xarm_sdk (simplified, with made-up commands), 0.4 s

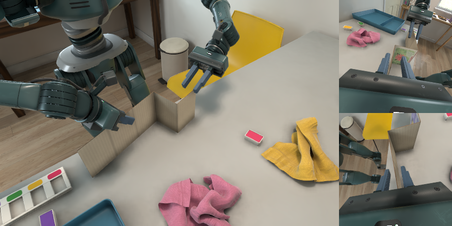R 415 -144 115, -10 63 -77, 99 15 0, 30. L 469 60 139, 15 -91 -38, -99 -16 0, 31. Base. Camera 824 -323 554, -54 45 -71, 67 74 -4
right.set_servo_cartesian([415.3, -143.7, 115.0, -179.7, -39.7, 98.6])
right.set_gripper_position(232)
left.set_servo_cartesian([468.9, 59.9, 139.2, 179.5, -67.9, -80.4])
left.set_gripper_position(236)
base.move(0.0, 0.0, 0.0)

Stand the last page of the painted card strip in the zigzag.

right.set_servo_cartesian([427.1, -219.4, 116.6, -179.7, -39.7, 98.6])
left.set_servo_cartesian([434.2, 5.9, 161.6, 179.7, -50.6, -81.1])
